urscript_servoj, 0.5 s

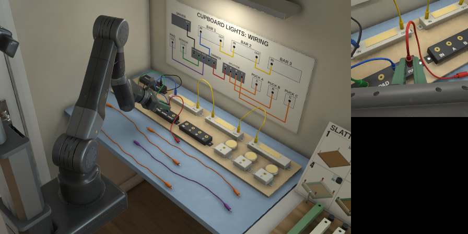R joints -24 53 107 -114 43 156, 622 125 97, 72 -36 -59, -44 -90 1, 12. Torso joints 503. Camera -469 -954 1233, 57 54 -61, 69 -72 1
servoj([-0.4138, 0.9201, 1.8607, -1.9953, 0.7465, 2.7257])
rq_move(228)
set_torso([0.503])

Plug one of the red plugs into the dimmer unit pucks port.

servoj([-0.3644, 0.9748, 1.8113, -2.0682, 0.7348, 2.7576])
rq_move(254)
